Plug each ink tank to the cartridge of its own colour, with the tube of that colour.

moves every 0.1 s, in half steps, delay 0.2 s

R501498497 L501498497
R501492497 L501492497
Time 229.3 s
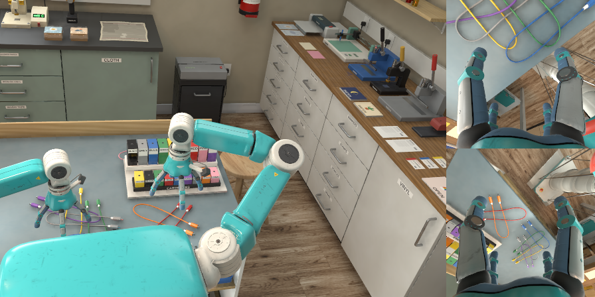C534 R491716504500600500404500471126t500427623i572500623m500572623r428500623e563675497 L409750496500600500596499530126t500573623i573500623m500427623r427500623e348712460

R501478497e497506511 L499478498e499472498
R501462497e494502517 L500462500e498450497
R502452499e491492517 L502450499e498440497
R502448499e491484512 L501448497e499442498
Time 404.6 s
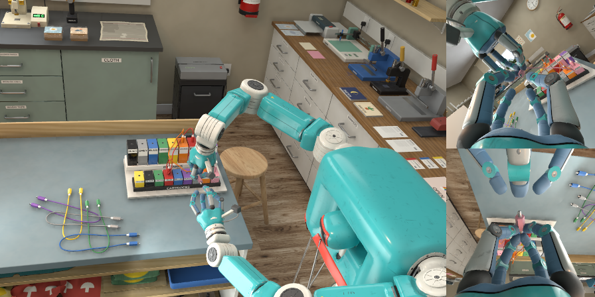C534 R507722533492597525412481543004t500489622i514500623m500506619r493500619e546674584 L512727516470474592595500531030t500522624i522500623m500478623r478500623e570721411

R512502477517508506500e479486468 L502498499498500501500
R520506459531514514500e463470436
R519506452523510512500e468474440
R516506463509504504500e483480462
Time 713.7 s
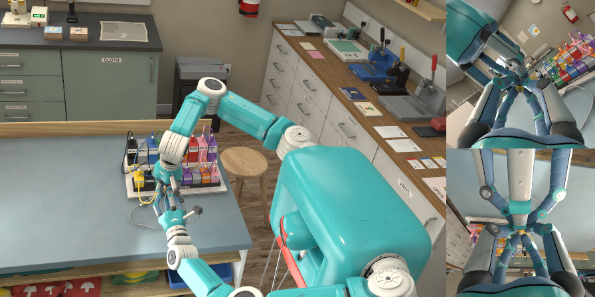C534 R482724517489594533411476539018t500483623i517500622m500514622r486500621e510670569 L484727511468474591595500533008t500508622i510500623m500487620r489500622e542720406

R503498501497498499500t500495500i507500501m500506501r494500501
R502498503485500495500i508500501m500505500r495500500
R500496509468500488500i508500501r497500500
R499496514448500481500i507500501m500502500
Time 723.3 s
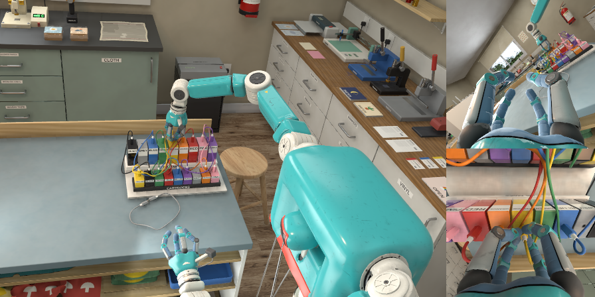C534 R481748620494600501414495551005t500495620i511500622m500513623r494500621e554676607 L495736480468474591594500533031t500522623i522500623m500478623r478500623e549726374

R502492499501500502500
Rt500528475i460500457m500457455r539500455
Rt500525478i462500463m500460461r537500461
Ri462500462m500459460r537500460
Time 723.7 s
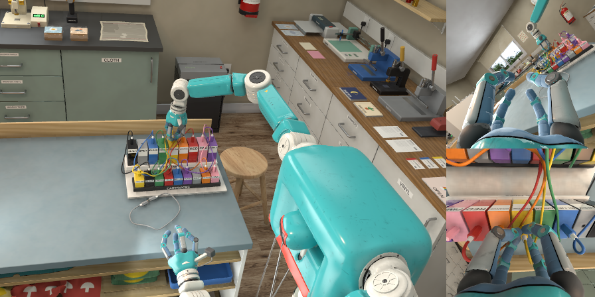C534 R481748620494600501414494551005t500495620i511500622m500513623r494500622e554675607 L495736480468474591594500533031t500522623i522500623m500478623r478500623e549726374

R502494499t500527476i461500460m500458457r538500457
R502496499t500520484i467500472m500465470r531500471
Rt500504496i486500491m500484490r511500491
Rt500488503i505500501m500504500r489500501
Rt500486502i508500501m500507500r486500501
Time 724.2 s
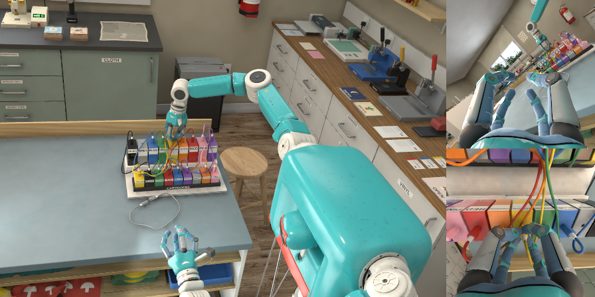C534 R481748620494600502414494551006t500493621i512500622m500513623r493500622e554675607 L495736480468474591594500533031t500522623i522500623m500478623r478500623e549726374

Rt500486503i509500501m500507500r486500502
R503498501t500494501i506500501m500505500r492500501
Rt500499500i502500500m500502500r498500500
R503496501t500497500i505500500m500505500r496500500
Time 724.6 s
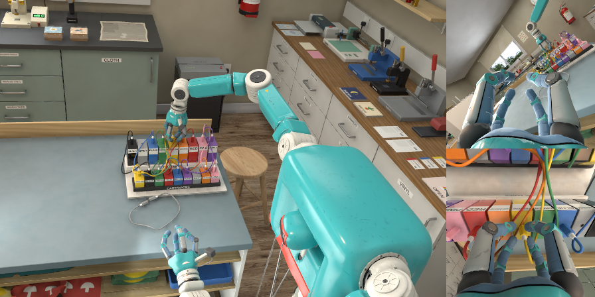C534 R481748620494600502414494551028t500479623i520500623m500520623r480500623e554675607 L495736480468474591594500533031t500522623i522500623m500478623r478500623e549726374

R502480499t500495500i506500500m500506500r494500500
R502460499m500505500
R502436499504502500500r497500500
R502418499508502498500
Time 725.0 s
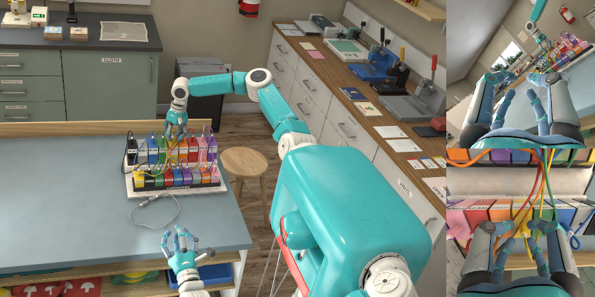C534 R482744620494600502414494551036t500475623i525500623m500525623r475500623e555673607 L495736480468474591594500533031t500522623i522500623m500478623r478500623e549726374

R502416499512500498500
R502426499515500498500
R502444499512500498500
R500462500508500498500
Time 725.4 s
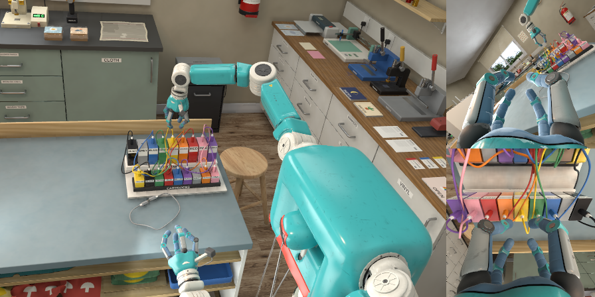C534 R482727620495599510415490551038t500474623i526500623m500526623r474500623e556666606 L495736480468474591594500533031t500522623i522500623m500478623r478500623e549726374

R501480502
R503492501502500499500
hold
hold
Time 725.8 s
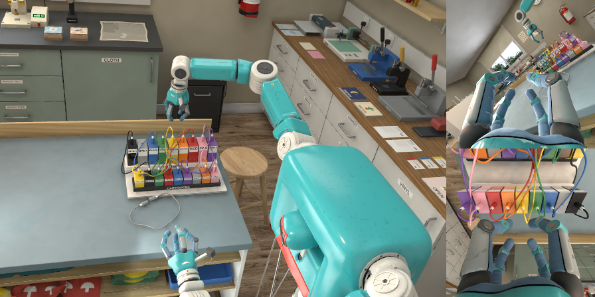C534 R482722620496599514414489551038t500474623i526500623m500526623r474500623e556666606 L495736480468474591594500533031t500522623i522500623m500478623r478500623e549726374

R494502485499486498500
R488506467497470495500
R481512446495450491500
R478514432492436491500
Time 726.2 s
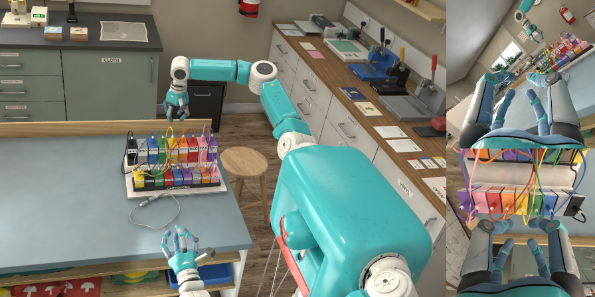C534 R480723616497599513409491541038t500474623i526500623m500526623r474500623e555668606 L495736480468474591594500533031t500522623i522500623m500478623r478500623e549726374

R474516423492428491500
R474516423492426493500
R472516422492426493500
R472516422493426495500
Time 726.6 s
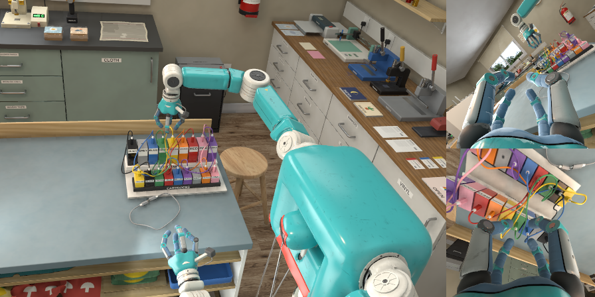C534 R475727600498600506400499491038t500474623i526500623m500526623r474500623e548677605 L495736480468474591594500533031t500522623i522500623m500478623r478500623e549726374

R473518421494426497500
R474518423494426497500
R473516421496426498500
R473516421499426498500
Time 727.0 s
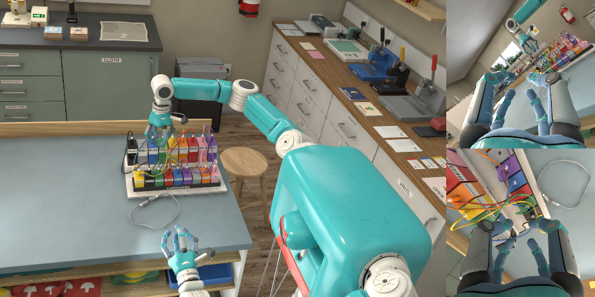C534 R468731581500600500425500433038t500474623i526500623m500526623r474500623e538686601 L495736480468474591594500533031t500522623i522500623m500478623r478500623e549726374

R473518421500424500500
R473518421498424501500e457522465
R474518423498426501500e458520462
R475526424500430500500e458520459
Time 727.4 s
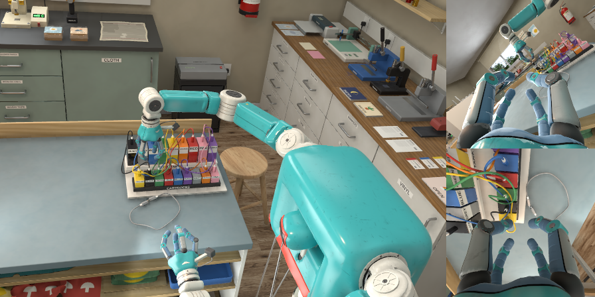C534 R462735565500600500467500406038t500474623i526500623m500526623r474500623e528692594 L495736480468474591594500533031t500522623i522500623m500478623r478500623e549726374

R481558437500442500500e468534463
R485590458498458501500
R494604481498478501500
R500596496501494502500
